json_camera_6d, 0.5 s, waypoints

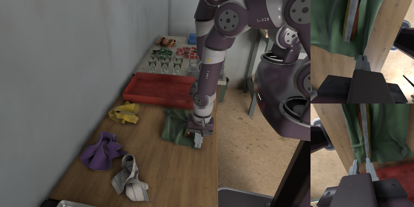R 206 27 1018, 1 84 55, -96 -15 25, 24. L 172 161 877, 1 84 55, 98 11 -19, 2. Base. Camera 1419, -2 -84 -55
{"right": {"position": [0.206, 0.027, 1.018], "rotation": [-0.287, 0.526, -0.800, -0.958, -0.149, 0.245], "gripper": 0.024}, "left": {"position": [0.172, 0.161, 0.877], "rotation": [0.220, -0.538, 0.814, 0.975, 0.111, -0.190], "gripper": 0.002}, "base": [0.000, 0.000, 0.000]}

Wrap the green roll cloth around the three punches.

{"right": {"position": [0.217, 0.049, 1.047], "rotation": [-0.288, 0.527, -0.799, -0.957, -0.151, 0.246], "gripper": 0.023}, "left": {"position": [0.172, 0.161, 0.877], "rotation": [0.219, -0.543, 0.811, 0.976, 0.109, -0.190], "gripper": 0.000}, "base": [0.000, 0.000, 0.000]}
